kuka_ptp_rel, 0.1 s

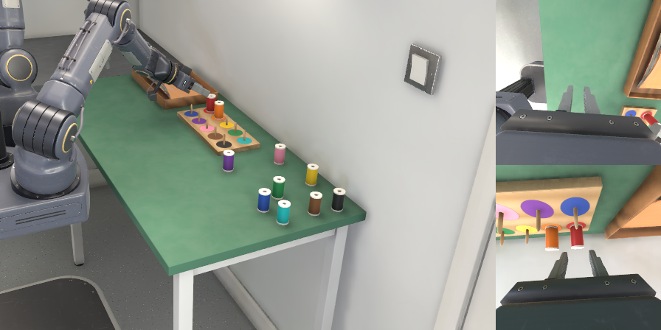R joints -49 72 -10 71 -91 38 -67, 620 187 874, 84 5 -54, -6 100 0, 41. L joints 13 4 -4 114 -22 58 -96, 351 350 932, 0 0 -100, 100 0 0, 20. Torso joints 457. Base. Camera -162 -1472 1617, 44 76 -48, 88 -48 6

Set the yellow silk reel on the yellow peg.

R: PTP_REL {A1 -0.06, A2 -0.30, A3 0.09, A4 0.12, A5 0.40, A6 0.36, A7 -0.01}
